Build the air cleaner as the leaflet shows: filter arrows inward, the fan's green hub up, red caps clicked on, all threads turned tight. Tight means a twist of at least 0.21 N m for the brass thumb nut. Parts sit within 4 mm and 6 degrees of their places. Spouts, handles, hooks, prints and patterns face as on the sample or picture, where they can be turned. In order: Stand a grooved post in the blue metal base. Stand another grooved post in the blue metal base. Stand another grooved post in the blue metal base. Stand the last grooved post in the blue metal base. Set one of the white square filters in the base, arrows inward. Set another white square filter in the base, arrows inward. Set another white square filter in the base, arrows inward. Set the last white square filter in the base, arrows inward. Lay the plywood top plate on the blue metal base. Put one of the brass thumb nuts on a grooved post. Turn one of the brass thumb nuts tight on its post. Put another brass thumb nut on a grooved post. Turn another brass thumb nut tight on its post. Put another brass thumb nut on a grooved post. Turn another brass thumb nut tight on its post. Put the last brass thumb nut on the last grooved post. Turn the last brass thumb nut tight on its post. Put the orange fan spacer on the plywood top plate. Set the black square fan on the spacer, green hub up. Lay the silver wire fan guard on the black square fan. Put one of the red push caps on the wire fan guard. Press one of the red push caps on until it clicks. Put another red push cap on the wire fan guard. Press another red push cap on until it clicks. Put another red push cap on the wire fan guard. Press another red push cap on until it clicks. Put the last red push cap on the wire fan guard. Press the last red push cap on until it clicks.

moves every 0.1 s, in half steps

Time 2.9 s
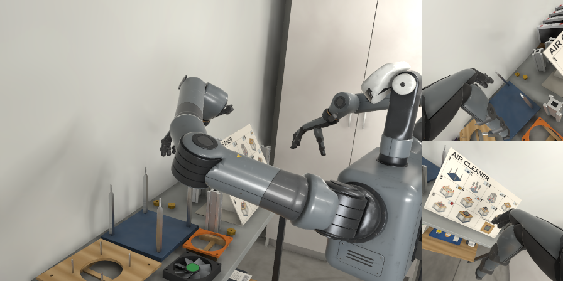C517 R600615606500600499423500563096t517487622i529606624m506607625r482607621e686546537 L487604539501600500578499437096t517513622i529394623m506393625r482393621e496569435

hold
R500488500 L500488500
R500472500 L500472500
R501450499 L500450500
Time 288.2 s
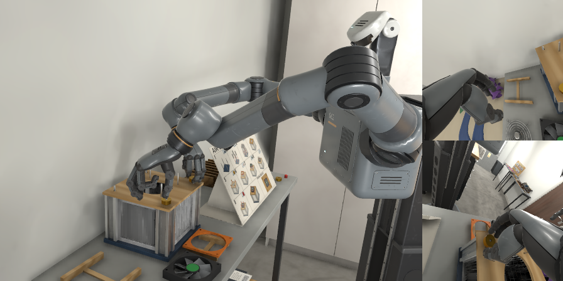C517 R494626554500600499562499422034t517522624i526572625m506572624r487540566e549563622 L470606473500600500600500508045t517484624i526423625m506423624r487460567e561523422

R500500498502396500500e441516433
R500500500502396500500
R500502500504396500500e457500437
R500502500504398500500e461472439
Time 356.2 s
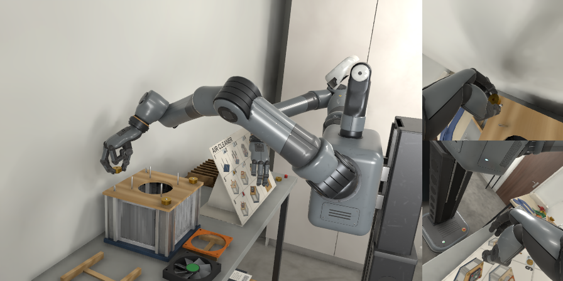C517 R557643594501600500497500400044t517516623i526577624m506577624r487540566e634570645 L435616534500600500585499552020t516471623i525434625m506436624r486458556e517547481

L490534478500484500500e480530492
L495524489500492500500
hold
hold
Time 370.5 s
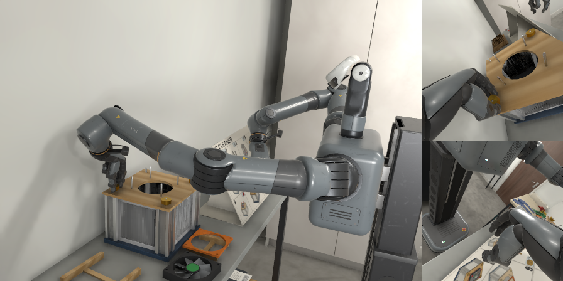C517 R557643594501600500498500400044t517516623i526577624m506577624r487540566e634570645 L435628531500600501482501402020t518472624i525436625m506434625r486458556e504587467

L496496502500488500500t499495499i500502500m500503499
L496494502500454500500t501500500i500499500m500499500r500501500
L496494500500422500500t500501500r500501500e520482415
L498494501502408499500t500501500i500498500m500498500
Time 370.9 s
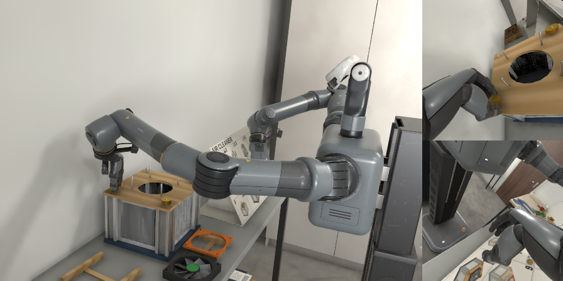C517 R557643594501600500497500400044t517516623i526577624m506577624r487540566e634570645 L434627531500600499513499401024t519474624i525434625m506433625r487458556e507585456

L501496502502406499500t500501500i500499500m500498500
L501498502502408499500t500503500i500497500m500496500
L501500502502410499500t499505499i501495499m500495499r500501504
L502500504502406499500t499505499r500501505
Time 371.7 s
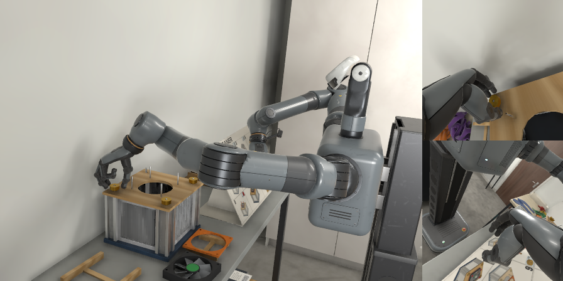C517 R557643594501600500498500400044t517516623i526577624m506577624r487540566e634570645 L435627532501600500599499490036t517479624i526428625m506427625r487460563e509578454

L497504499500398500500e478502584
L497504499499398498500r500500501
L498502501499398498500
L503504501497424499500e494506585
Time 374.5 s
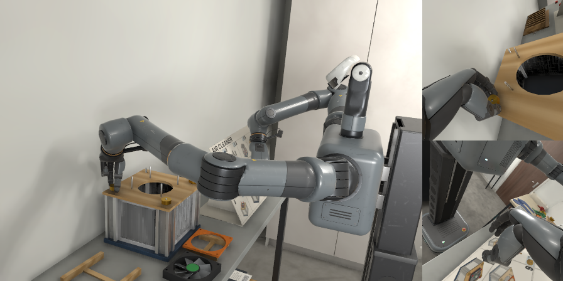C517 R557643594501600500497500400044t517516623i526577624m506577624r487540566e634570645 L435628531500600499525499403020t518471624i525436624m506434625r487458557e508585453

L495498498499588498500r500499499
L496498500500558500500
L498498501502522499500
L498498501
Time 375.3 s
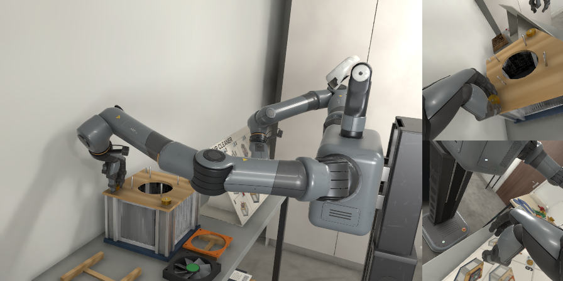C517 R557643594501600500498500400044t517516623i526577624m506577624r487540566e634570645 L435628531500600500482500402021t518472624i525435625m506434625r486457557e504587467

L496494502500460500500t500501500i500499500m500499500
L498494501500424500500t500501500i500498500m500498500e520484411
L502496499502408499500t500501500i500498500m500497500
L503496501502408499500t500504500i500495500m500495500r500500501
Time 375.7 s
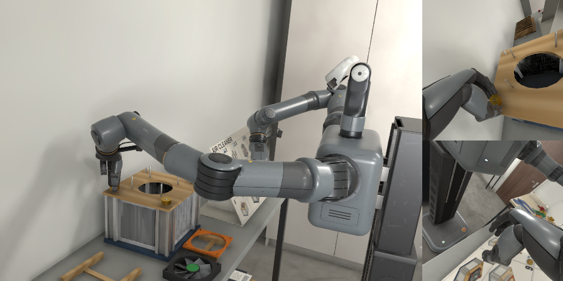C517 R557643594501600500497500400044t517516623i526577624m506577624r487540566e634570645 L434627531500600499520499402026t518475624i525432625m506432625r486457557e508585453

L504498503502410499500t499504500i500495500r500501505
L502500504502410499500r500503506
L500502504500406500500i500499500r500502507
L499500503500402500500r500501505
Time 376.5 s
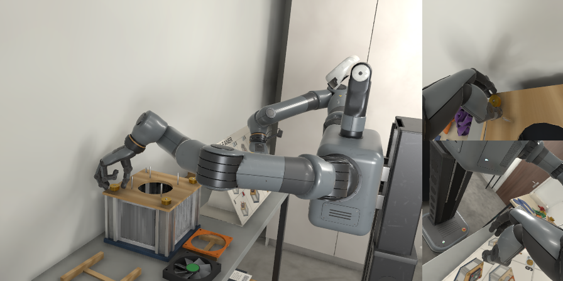C517 R557643594501600500498500400044t517516623i526577624m506577624r487540566e634570645 L434627531500600501599500516034t517478624i526428625m506428625r487460566e507579457

L498504501499398498500
L500504500499398498500e487504604
L502502499497422499500
L503500501497462499500
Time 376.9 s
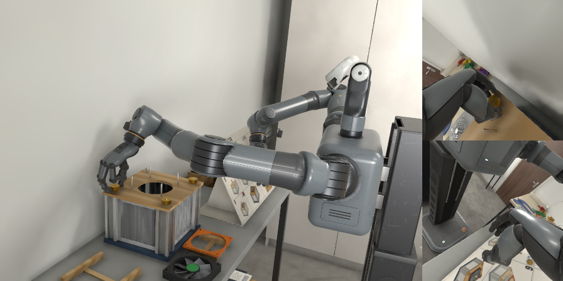C517 R557643594501600500497500400044t517516623i526577624m506577624r487540566e634570645 L434628532500600500565500576034t517478624i526428625m506428625r487460566e504580476

hold
L501500497500498500500
L501500497
hold
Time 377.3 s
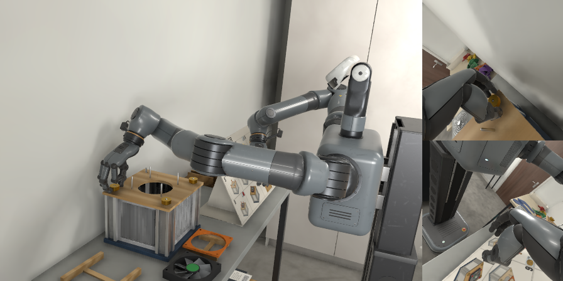C517 R557643594501600500497500400044t517516623i526577624m506577624r487540566e634570645 L434628531500600500561500579034t517478624i526428625m506428625r487460566e504581478

L501500502t499494500i500505500m500505500
L501500502500502500500
Lt500494500i500505500m500505500
L500500500500502500500t500495500i499505500
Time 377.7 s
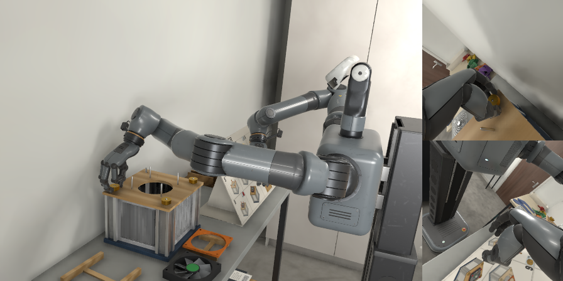C517 R557643594501600500497500400044t517516623i526577624m506577624r487540566e634570645 L434628532500600500562500578025t517474624i525433625m506432625r487460566e504581478

L500500500t500500499i500505500m500500499
L500500500500502500500t500498500i500501500m500501500
L500500500500524500500t501494498i500502499m500504499
L502500499500560500500t501489498i500503499m500505499r500500497
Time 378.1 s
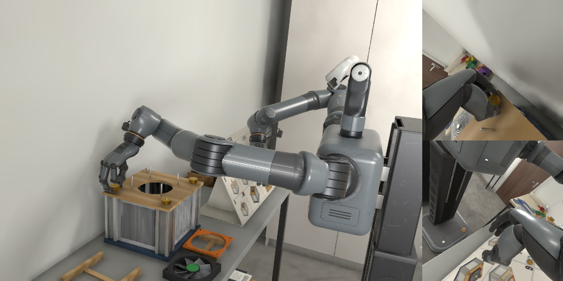C517 R557643594501600500497500400044t517516623i526577624m506577624r487540566e634570645 L434628532500600500568500573023t517473624i525434625m506432625r487460566e504581475

L502498499500586500500t501492498
L503498496500598500500t500492498i500503499m500505498r500500497e514494409
L501500497500600500500t500491498i500504499r500500497
L500500496500600500500t499490498m500506498r500500497
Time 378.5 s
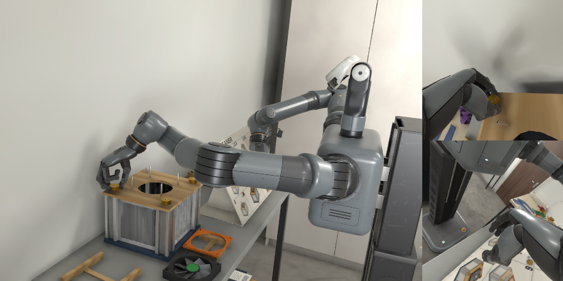C517 R557643594501600500497500400044t517516623i526577624m506577624r487540566e634570645 L434628532500600499599500513021t518471624i525435624m506433625r487460563e507580457

L500498496502600499500t499489497i500505499e523498436
L500498496502600499500r500500497
L497498495501598502500
L497498495501592502500r500499497
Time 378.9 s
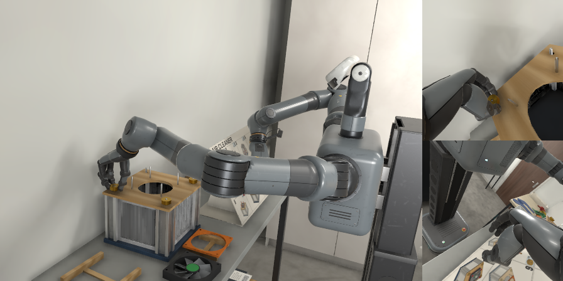C517 R557643594501600500497500400044t517516623i526577624m506577624r487540566e634570645 L435628532500600499581499442021t518471624i525435625m506433625r487460559e511580447

L496498495502588499500
L496498495502590499500
L496498495500592500500r500499499
L495498498500592500500
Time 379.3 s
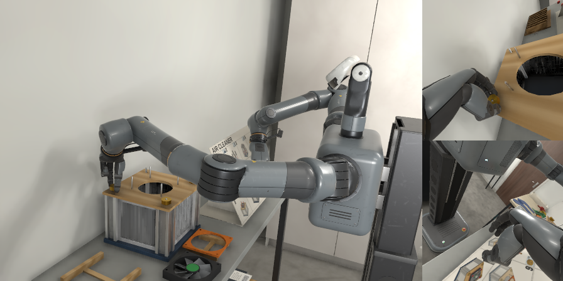C517 R557643594501600500497500400044t517516623i526577624m506577624r487540566e634570645 L435628531500600499527499404021t518471624i525435625m506433625r487459557e508585452

L493498499500590500500
L496498500502562499500
Lt497489497r500499499
hold
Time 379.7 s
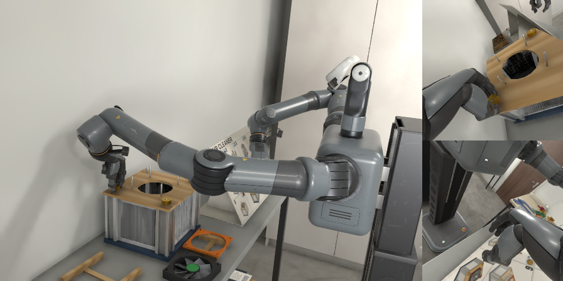C517 R557643594501600500498500400044t517516623i526577624m506577624r487540566e634570645 L435628531500600501482501402021t519471624i525435625m506434625r487458557e504587466

L498498501500500500500
hold
Lt498491498i500504499
L496498502t499496499i500502499m500502499
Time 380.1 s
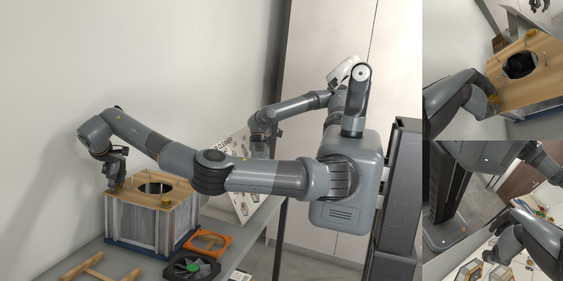C517 R557643594501600500498500400044t517516623i526577624m506577624r487540566e634570645 L435628531500600500482500402021t517471624i525435625m506433625r486457556e504587467

L496496502500494500500t500501500i500499500m500499500
L496496502500464500500e506488457
Re500498500 L496494502500430500500t500501500i500498500m500498500
L500496500501412497500t500501500i500498500m500497500
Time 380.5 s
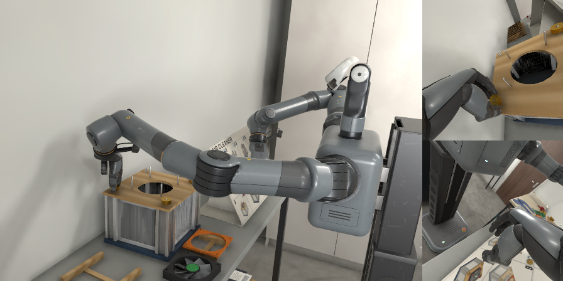C517 R557642594501600500497500400044t517516623i526577624m506577624r487540566e634570644 L434627531500600499517499401026t518474624i525432625m506432625r486457556e506585458

L503496501502410499500t500503500i500496500m500495500r500500501
L503500501502410499500t500505500i501495500r500501505
L501498502502412499500m500498500
L502500504500410500500t499502500i500498500r500501505
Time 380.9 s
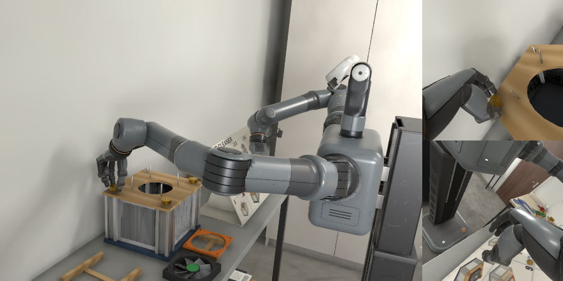C517 R557643594501600500497500400044t517516623i526577624m506577624r487540566e634569645 L434627531501600500575499434035t517479624i526428625m506428625r487458560e511579447

L502500504500406500500r500501505
L499500503500400500500r500501505
L498502501500398500500r500501504
L497502504501398502500
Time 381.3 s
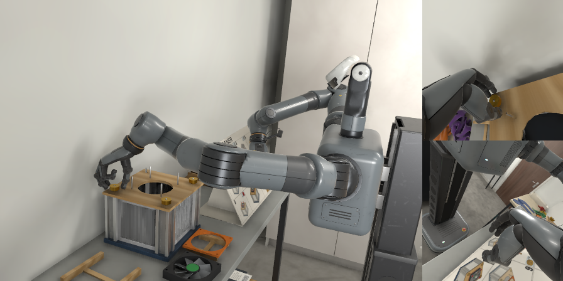C517 R557643594501600500497500400044t517516623i526577624m506577624r487540566e634569645 L434627531501600500600499502035t517479624i526427625m506428625r487459566e509578452

L497502504500398500500
L498504501499398498500r500500501e480500594
L500504500499398498500
L500502500497412499500
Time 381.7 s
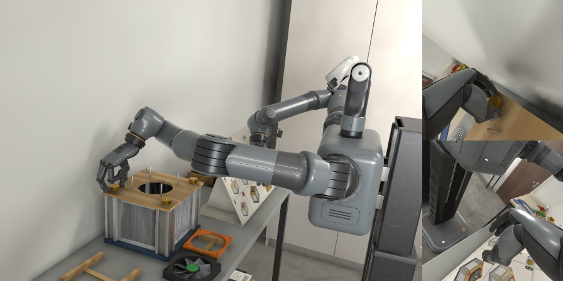C517 R557643594501600500497500400044t517516623i526577624m506577624r487540566e634570645 L434628531500600501572500569035t517479624i526427625m506428625r487460567e505578471

L503502501497450499500
hold
hold
hold
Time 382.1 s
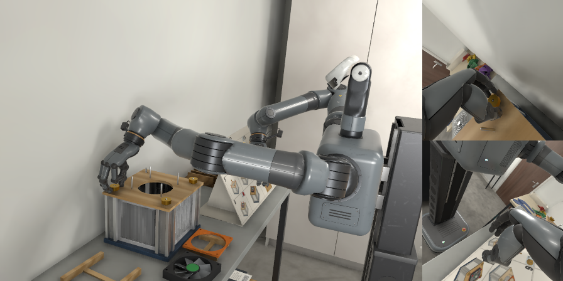C517 R557643594501600500497500400044t517516623i526577624m506577624r487540566e634570645 L434628531500600500562500578035t517479624i526427625m506428625r487459567e504580478

L499500498500498500500
L500500500t500498500i500502500m500502500
L501500502t500494500i499506500m500506500
L501500502500502500500
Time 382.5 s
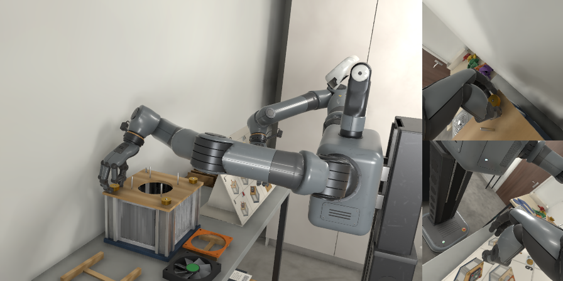C517 R557643594501600500497500400044t517516623i526577624m506577624r487540566e634570645 L434628531500600500561500579028t517475624i526431625m506431625r487459567e504580478

Lt500494500i499506500m500506500
L500500500500502500500t500495500i499506500m500501500
Lt500498499i500502499m500502499
L500500500500504500500t501494498i500503499m500504498r500500499
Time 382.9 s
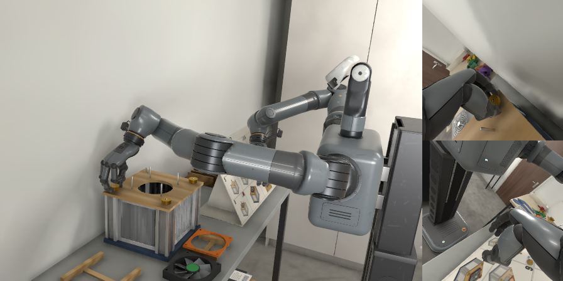C517 R557643594501600500497500400044t517516623i526577624m506577624r487540566e634570645 L434628531500600500563500578024t517473624i525434625m506433625r487459567e504580478

L500500500500532500500t501491497i500504498m500506498r500500497
L502500499500568500500m500505499e506486429
L502500499502590499500r500500497
L502500499502598499500m500505498r500500497
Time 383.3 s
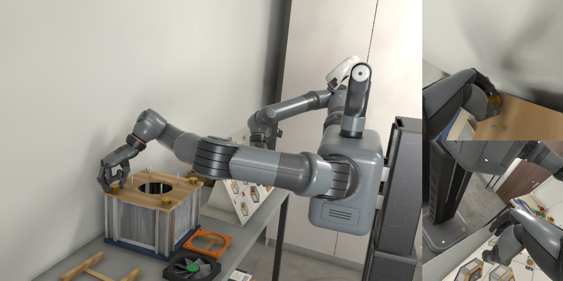C517 R557643594501600500497500400044t517516623i526577624m506577624r487540566e634570645 L434628532500600500593500536022t517472623i525435624m506433625r487459564e506578465

L502500499500600500500t500491498i500504499r500500497
L502500499500600500500t500489498i500505499m500506498r500500497e523496427
L501500497500600500500t500489497r500500497
L501498497502602499500
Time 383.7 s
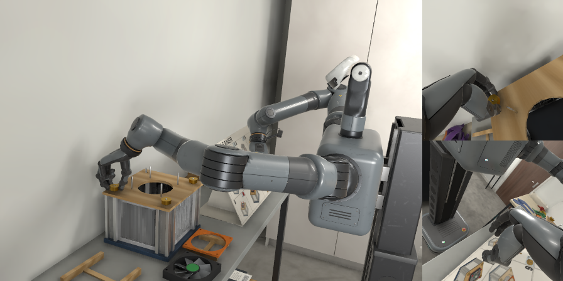C517 R557643594501600500497500400044t517516623i526577624m506577624r487540566e634570645 L435628531500600499593499462021t518471623i525434624m506433625r487459560e510578449

L499500498502598499500r500499497
L497500499503590501500
L497498499500588500500
L497498499500590500500t499489498r500499499e480534536
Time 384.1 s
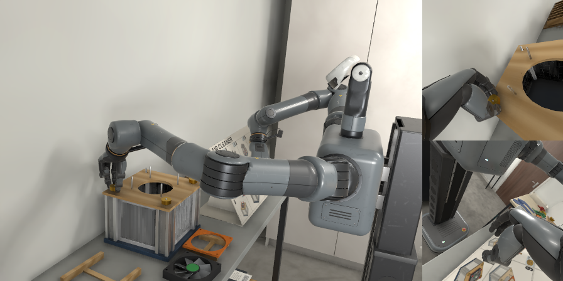C517 R557643594501600500497500400044t517516623i526577624m506577624r487540566e634570645 L435628531500600499547499412021t518472623i525435624m506434625r487458557e510581448

L497498499500592500500
L496498497500592500500
L497500499501584497500
L498500501501552497500
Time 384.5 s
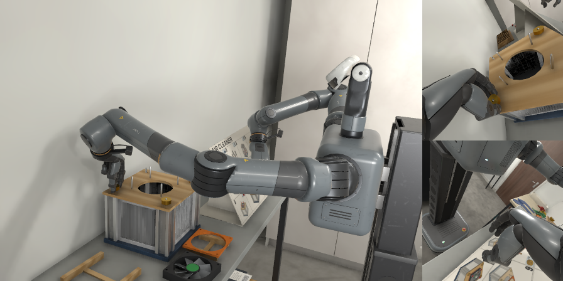C517 R557643594501600500497500400044t517516623i526577624m506577624r487540566e634570645 L435628531500600500486500401021t518472624i525435625m506434625r486458557e505587463

L498500501499520498500
hold
hold
L498498501500498500500t498492498i500504499m500504498
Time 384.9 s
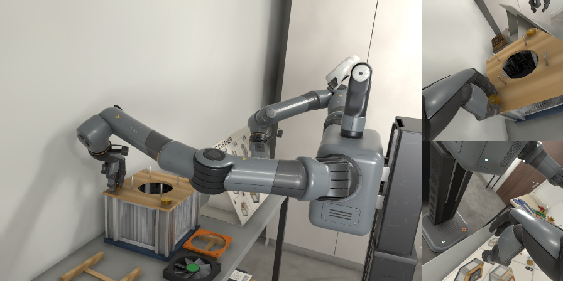C517 R557643594501600500498500400044t517516623i526577624m506577624r487540566e634570645 L435628531500600500482500402021t518472624i525434625m506434625r486458557e504587467

L498498501500488500500t499497499i500501499m500502499
L498496501499456498500t500501500i500499500m500499500
L498494501501422497500t500501500m500499500
L500494500502408499500t500501500i500499500m500497500e529478411
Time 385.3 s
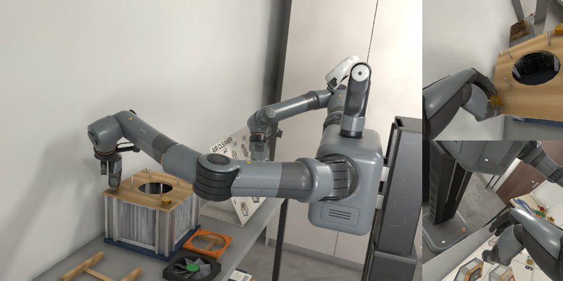C517 R557643594501600500497500400044t517516623i526577624m506577624r487540566e634570645 L434628531500600499522499402025t517474624i525433625m506433625r486458557e506587457

L503498501502408499500t501502500i500498500m500497500
L504498503502408499500t501505500i501495500m500495500r500501501
L502500504502408499500t500505500i501494500r500501505
L502500504500406500500t499503500i500497500r500502506
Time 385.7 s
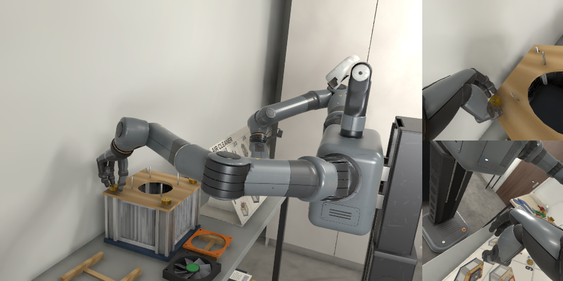C517 R557643594501600500497500400044t517516623i526577624m506577624r487540566e634569645 L434627531501600500579499439035t518479624i526427625m506428625r487459560e511581447

L499502503500402500500r500502506e495486518
L499500503501400502500i500501500r500501505
L499500503501398502500r500500504
L498500501500398500500e478498570
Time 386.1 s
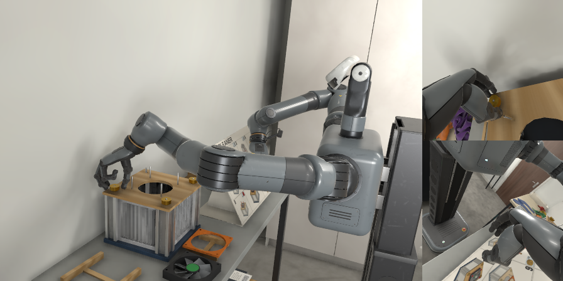C517 R557643594501600500497500400044t517516623i526577624m506577624r487540566e634570645 L434627531500600500600500499035t517479624i526428625m506428625r487460565e508580453

L498502501499398498500
L497504499499398498500
L498504501499398498500e487510604
L501502502497424499500
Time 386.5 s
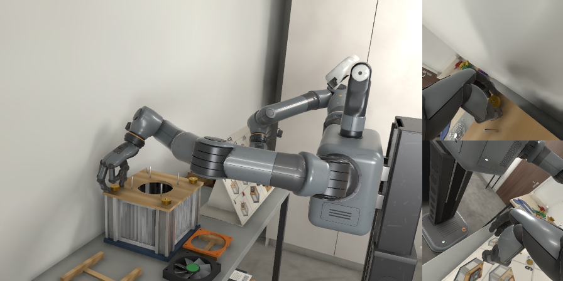C517 R557643594501600500497500400044t517516623i526577624m506577624r487540566e634569645 L434628531500600501573499568035t517479624i526428625m506428625r487460566e504581473

L503502501497466499500
hold
L502500495
hold
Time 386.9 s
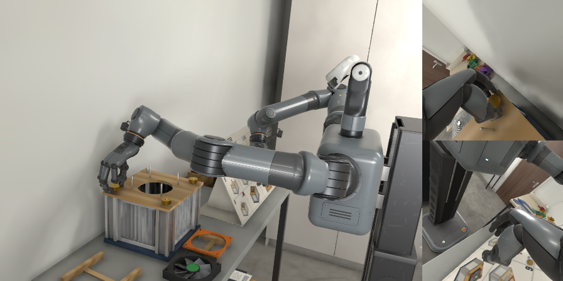C517 R557643594501600500497500400044t517516623i526577624m506577624r487540566e634569645 L434628531500600500562500579035t517479624i526428625m506428625r487460566e504581478

Lt500498500m500501500
Lt500493500i500505500m500505500
L501500502
Lt500494500i500505500m500505500
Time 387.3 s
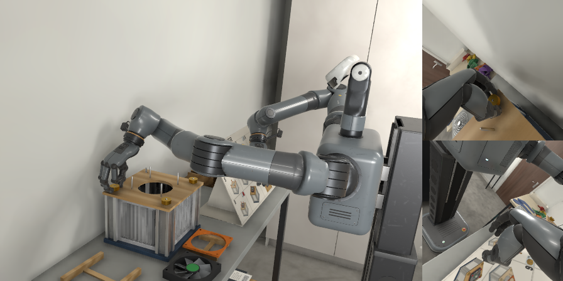C517 R557643594501600500497500400044t517516623i526577624m506577624r487540566e634569645 L434628532500600500562500578026t517474624i525432625m506432625r487460566e504581478

L500500500500502500500t500499500i500505500m500505500
Lt500500499i500505500m500505500
L500500500500502500500t500496499i500501500m500501500
L500500500500526500500t500490498i500502499m500502499r500500499
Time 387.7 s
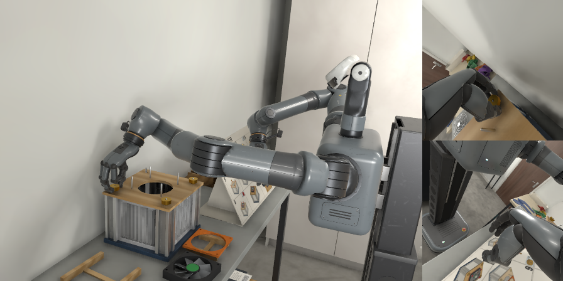C517 R557643594501600500497500400044t517516623i526577624m506577624r487540566e634569645 L434628531500600499565500576024t517474624i525433625m506434625r487460566e504581477

L501500502500564500500t501485497i500504499m500503498r500500497e506486433
L502498499502590499500i500505498m500505497
L501498497502598499500t501486496i500506498m500507497r500500497
L499500498501600502500r500500497
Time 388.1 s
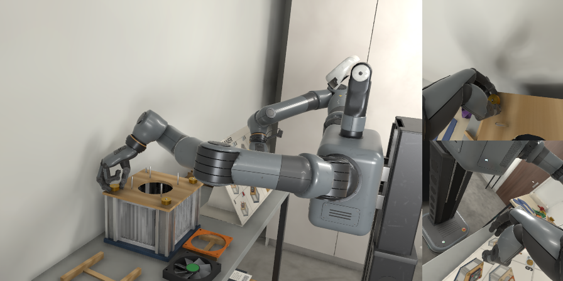C517 R557643594501600500497500400044t517516623i526577624m506577624r487540566e634570644 L434629532501600500598499520022t517472624i525434624m506434624r487460563e506580461

L499498498501600502500t501487497e522498425
L499498498500602500500m500506498r500500497
L499498498500602500500
L499498498503596501500r500500497
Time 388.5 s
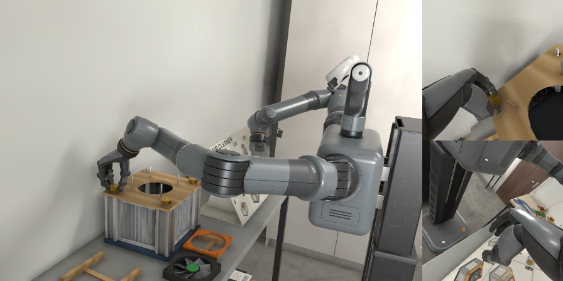C517 R557643594501600500497500400044t517516623i526577624m506577624r487540566e634569645 L435629531501600499585499447022t518472624i525434624m506434624r487460560e510580448

L497498499503592501500
L497498499500590500500
L497498499500590500500t500487496r500499499
L497498499502590499500
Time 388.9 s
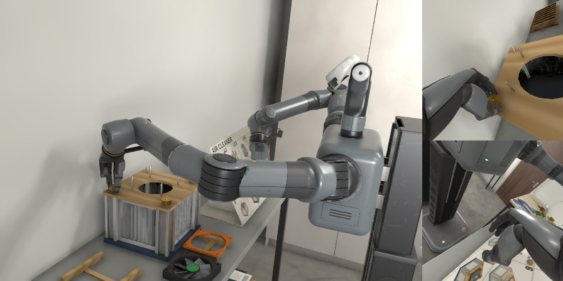C517 R557643594501600500497500400044t517516623i526577624m506577624r487540566e634569645 L435628531500600499533499406021t518471624i525433624m506434624r487459558e509584450

L497498499502592499500
L496498502500588500500t499488497r500499499
L499498503500558500500
hold
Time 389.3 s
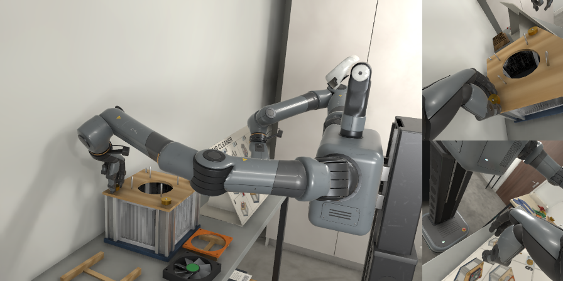C517 R557643594501600500497500400044t517516623i526577624m506577624r487540566e634569645 L434628531500600500483500402022t518472624i525433624m506434624r487458557e504587466

hold
hold
Lt499493498i500504499m500503499
L498496501502490499500t500499500i500501500m500501500e499490489
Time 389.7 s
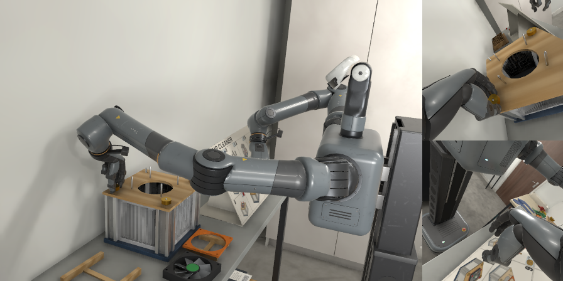C517 R557643594501600500497500400044t517516623i526577624m506577624r487540566e634569645 L434628531500600500483500401022t518472624i525433624m506434624r487458557e504587467

L498494501500456500500t500501500i500499500m500499500
L500494500500422500500t500501500i500498500m500498500
L504496500502410499500t500501500i500497500m500497500
L505496502502408499500t501502500i500497500m500496500
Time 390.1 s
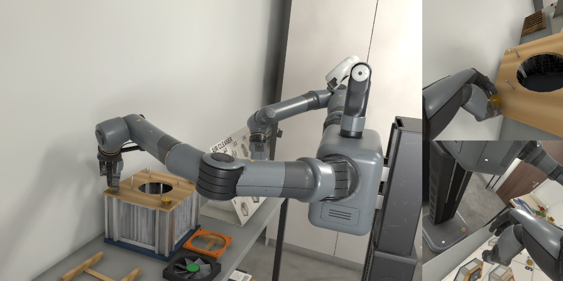C517 R557643594501600500497500400044t517516623i526577624m506577624r487540566e634570645 L434628531500600499530499405026t518474624i526431624m506433624r487458557e508584452

L502496504502410499500t500505500i500495500m500496500r500501503e522468458
L500500504502412499500i500497500r500501505
L499500503502410499500t499503499i500499500m500498500r500500506
L501500502502404499500r500501506
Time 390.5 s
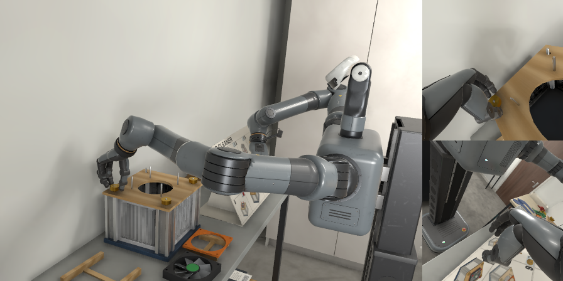C517 R557643594501600500497500400044t517516623i526577624m506577624r487540566e634570645 L434627531501600500588499452035t517479624i526427625m506429624r487459562e511579447

L500500500501400502500r500501505
R500500500 L498500501500398500500e481494553
L496502502500398500500r500500502
L497502504498398501500
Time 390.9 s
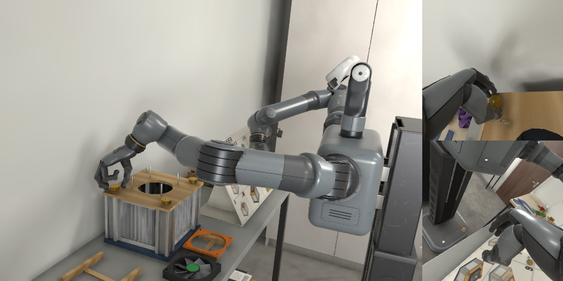C517 R557643594501600500497500400044t517516623i526577624m506577624r487540566e634570645 L434628531500600501597500526035t517479623i526428624m506428624r487460566e508578457

L498504501499398498500e481502595
L500504500499398498500
L502504499497420499500
L503502501497462499500
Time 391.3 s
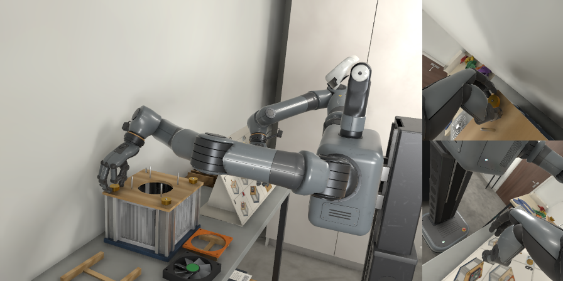C517 R557643594501600500497500400044t517516623i526577624m506577624r487540566e634570645 L434628532500600500563500578035t517479623i526428624m506428624r487460567e505579476

L502500499499490498500
hold
L501500497
hold
